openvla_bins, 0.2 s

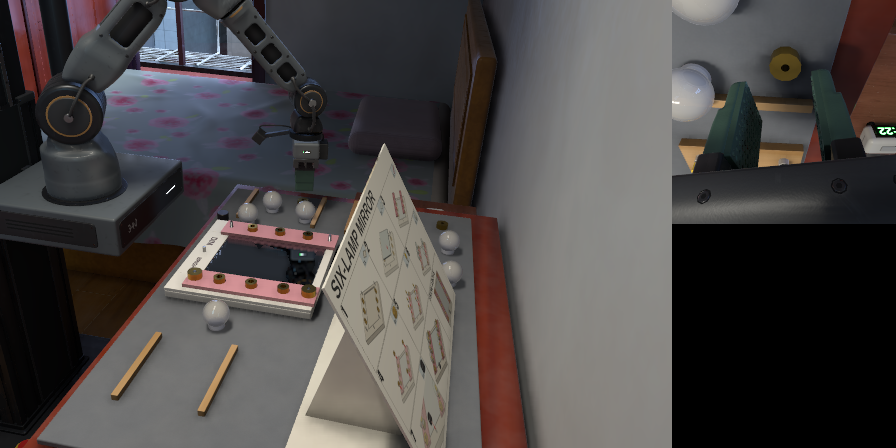R -70 -95 1296, -6 88 47, -9 -48 88, 37. Base. Camera 599, 6 -88 -47

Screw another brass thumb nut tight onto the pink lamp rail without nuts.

128 129 129 128 125 127 101 128 128 128
